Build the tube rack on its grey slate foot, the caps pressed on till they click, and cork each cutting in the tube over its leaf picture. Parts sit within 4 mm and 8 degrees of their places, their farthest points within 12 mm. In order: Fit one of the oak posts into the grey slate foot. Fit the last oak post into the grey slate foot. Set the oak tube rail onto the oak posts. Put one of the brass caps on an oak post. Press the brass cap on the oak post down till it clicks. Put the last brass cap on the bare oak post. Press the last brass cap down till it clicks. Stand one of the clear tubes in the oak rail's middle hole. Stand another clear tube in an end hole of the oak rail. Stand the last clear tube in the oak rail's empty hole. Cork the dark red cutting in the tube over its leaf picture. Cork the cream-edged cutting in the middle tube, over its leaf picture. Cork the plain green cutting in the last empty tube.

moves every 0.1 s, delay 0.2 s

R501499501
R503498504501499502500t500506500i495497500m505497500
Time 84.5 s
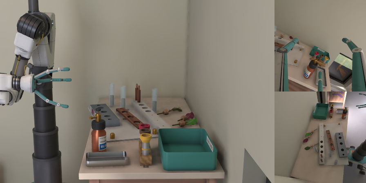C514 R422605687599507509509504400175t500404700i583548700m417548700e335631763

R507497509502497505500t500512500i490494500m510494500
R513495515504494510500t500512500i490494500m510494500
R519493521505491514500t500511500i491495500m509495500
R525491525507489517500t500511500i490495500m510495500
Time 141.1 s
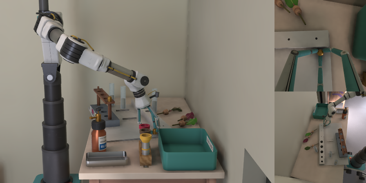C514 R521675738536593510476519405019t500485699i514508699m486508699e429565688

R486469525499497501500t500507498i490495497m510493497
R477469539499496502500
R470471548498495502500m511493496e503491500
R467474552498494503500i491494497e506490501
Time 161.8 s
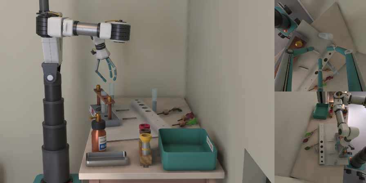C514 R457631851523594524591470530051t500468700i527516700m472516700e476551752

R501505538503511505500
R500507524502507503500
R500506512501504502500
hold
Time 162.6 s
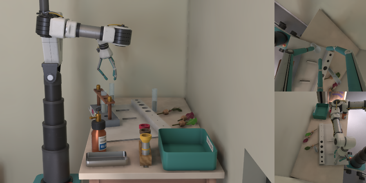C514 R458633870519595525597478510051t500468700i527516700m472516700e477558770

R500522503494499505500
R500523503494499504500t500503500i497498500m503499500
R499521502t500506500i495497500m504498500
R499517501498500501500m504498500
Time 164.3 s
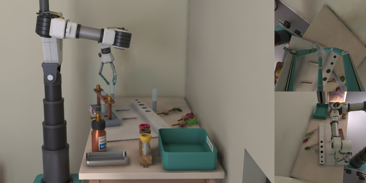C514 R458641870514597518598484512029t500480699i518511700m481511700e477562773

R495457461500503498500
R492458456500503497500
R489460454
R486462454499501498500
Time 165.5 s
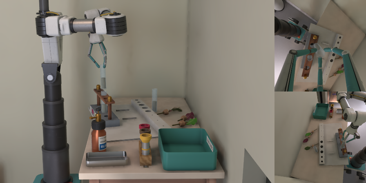C514 R446607827516597516599483504029t500480699i518510699m481511699e473541737

hold
hold
hold
hold
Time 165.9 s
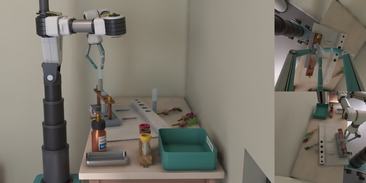C514 R444609825514598515599486503029t500480699i518511699m481511699e472542735

R498500503499500500500
R497502505499500499500
R496504505
R497505504
R498506502
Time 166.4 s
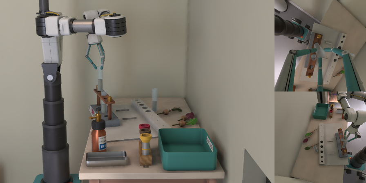C514 R444609825514598514599486503029t500480699i518511699m481511699e472542736

R499506501
R499504501
hold
R499500502
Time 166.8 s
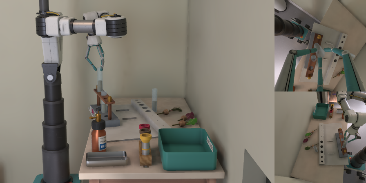C514 R443611826514598514599485503029t500480699i518511699m481511699e473543737

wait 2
R499501501
R499508501
R499516501
R499524501
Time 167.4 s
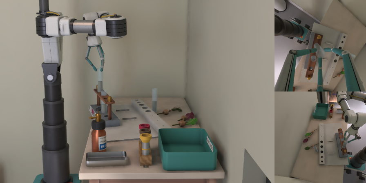C514 R444612826514598514599485503029t500480699i518511699m481511699e473544737

R499528501
R498529500
R498530500
R499529500
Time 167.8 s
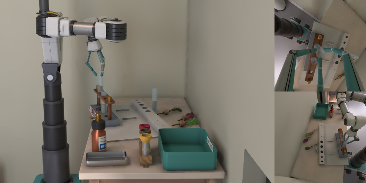C514 R444621826514598514599485503029t500480699i518511699m481511699e473548737

R499528501
R499524501
R499519501
R499514501
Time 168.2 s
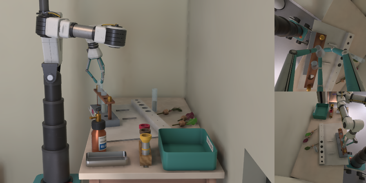C514 R444631826514598514599485503029t500480699i518511699m481511699e472555736

R499512501
R499512501
R499513501
R499513501
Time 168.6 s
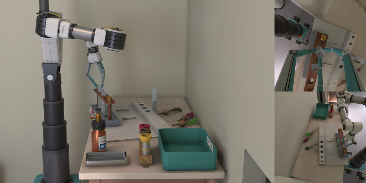C514 R444636825514598514599485503029t500480699i518511699m481511699e471559736

R499512501
hold
R499503501
hold
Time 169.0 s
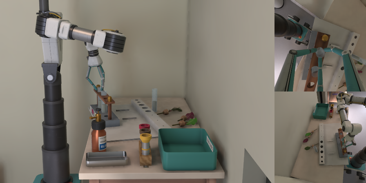C514 R444641825514598514599485503029t500480699i518511699m481511699e471562736

hold
Rt500503499i495497498m505498498
R499499501t500499500i500500501m500499500
R499498501i501500500m499500500
R499497501t500499500i501501500m499501500
R499495502t500498500i502501499m498501500
R499493502t500497500i502501500m498501500
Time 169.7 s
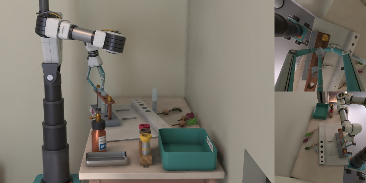C514 R444641825514598514599485503032t500479699i519511700m479511699e471562736

Rt500491500i507504500m493504500
Rt500491500i508504500m493504500
Rt500493500m495503500
hold
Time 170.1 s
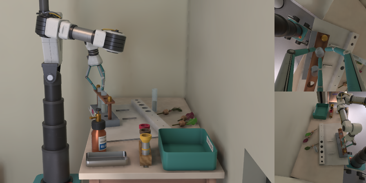C514 R444639826514598514599485503044t500472699i524514700m474514699e471562736

hold
R499489501
R501479501500501499500
R513474505502504497500t500504499i494497499m506497499
R528478509505507494500t500501500i499500500m501500500
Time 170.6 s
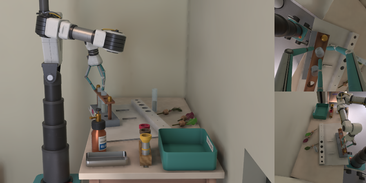C514 R444639825514598514599485503053t500467699i529516699m471516699e471561736

R544489512506511493500t500504499i495497499m505498499
R553498514507513494500t500499501i502501501m498502501e494497487
R558504515506515496500m498501501
R560505515505515497500t500498501
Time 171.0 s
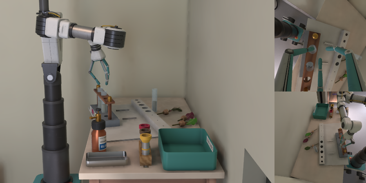C514 R452631828520596517598480495047t500469699i526515699m474515699e471557734

R560505514504516498500
R561503514504516499500
R561501514504516500500
R561500514504516501500
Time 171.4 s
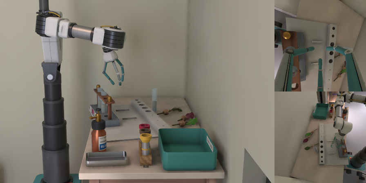C514 R473633833527595519595478477050t500468700i527516700m473516700e470557733

R561499513503516501500
R561498513503517501500
R561497512504516501500
R558497511504516501500
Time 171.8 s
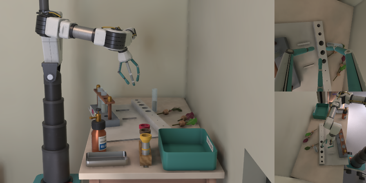C514 R495634838529594517589481458050t500468700i527516700m473516700e472559738

R552498509504513500500
R544500507504511499500
R531504505504508499500
R519507503503506498500
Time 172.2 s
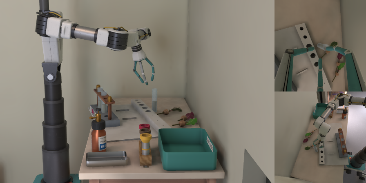C514 R515633842529594515579485441050t500468700i527516700m473516700e474560745

R508506502
hold
hold
R499499501500500500500
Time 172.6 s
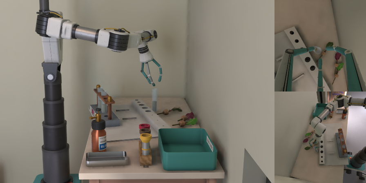C514 R524635843532593516574486434050t500468700i527516700m473516700e474561747

hold
hold
R499505502499500503500
R500512503497500507500
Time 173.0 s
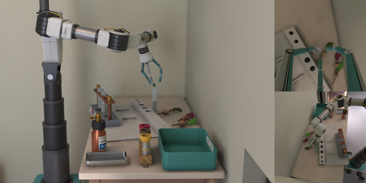C514 R525636843532593516574486434050t500468700i527516700m473516700e474561747

R501520503495500510500
R501522503495500510500t500503500i497498500m503498500
R500521502t500505500i495497500m505497500
R499518501498500503500t500505500
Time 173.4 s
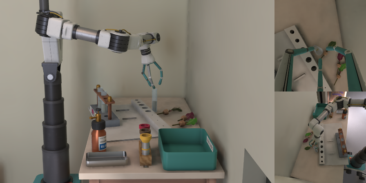C514 R525640843524596513575490435050t500469700i527516700m473516700e475563751

R499512501t500505500i495497500m505497500
Rt500505500i495497500m505497500
Rt500505500i495497500m505497500
Rt500505500i495497500m505497500
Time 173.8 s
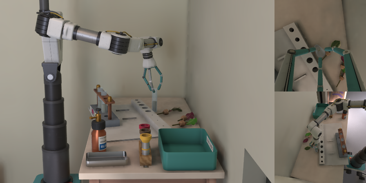C514 R524647843520597510575492435036t500475700i521512700m479512700e475566755

Rt500502499i497499499m503499499
Rt500505498i492496497m508496497
Rt500509497i487492495m513493495
R499497501t500511497i485491495m515491495
R498489500i485492495m515492495
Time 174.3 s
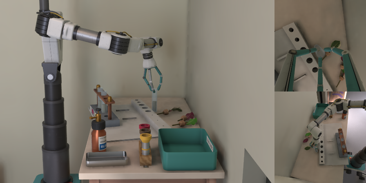C514 R525647843520597510575491435031t500478699i519511700m481511700e475566755

R496479498
R490469490501501498500
R481464480501503497500
R471462469501503496500
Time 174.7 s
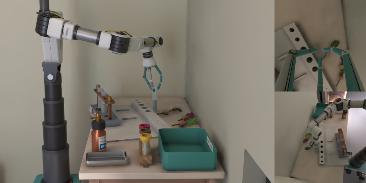C514 R524644843520597510575491435029t500479699i518510699m482510699e475564754

R464464462500503497500
R460468459500503499500
R458470459
R456473460500502501500
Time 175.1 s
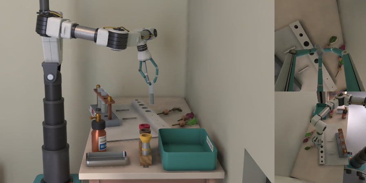C514 R517632834525596511573489433029t500479699i518510699m482510699e473558741

R455474461
R454475461499501502500
R454476461499501503500
R453477462499501504500
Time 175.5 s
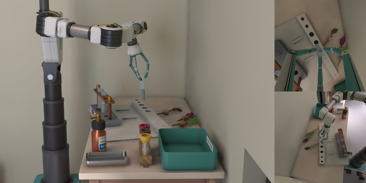C514 R503622819525596511571489431029t500479699i518510699m482510699e467554724

R452478463499501504500
R450479464499501504500
R449480464498501504500
R448482465498502504500
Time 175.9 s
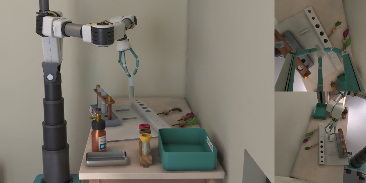C514 R487615805523597510571491430029t500479699i518510699m482510699e458550710

R449484467
R453489471499502503500
R459494476499502502500e467494474
R469500483i485493495e474496482
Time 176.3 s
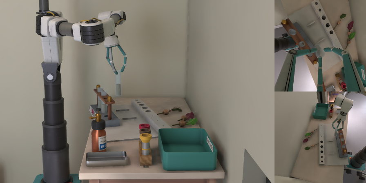C514 R470608792519598509570492429029t500479699i518510699m482510699e447547699

R479504490
R489504496499500501500
hold
hold
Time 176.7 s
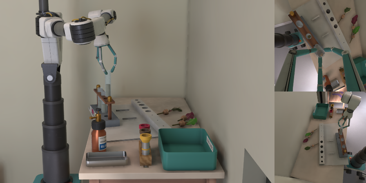C514 R458608784518598508569493428029t500480699i518510699m482510699e439545692

hold
hold
R499499502
R499500503499500500500
